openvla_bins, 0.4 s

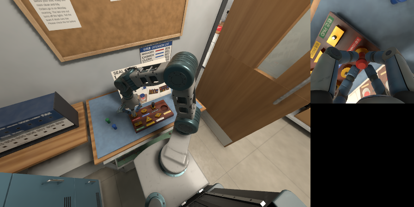R -152 54 713, 0 60 80, -34 -75 56, 25, tips 0 -23 157, 22 0 157, 0 21 157, -22 0 157. Base. Head -26 52. Camera 693, 0 -61 -79

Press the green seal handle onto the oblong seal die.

116 112 104 128 128 128 62 128 125 128 131 128 129 128 133 128 125 128 128 128 128 128 128 128
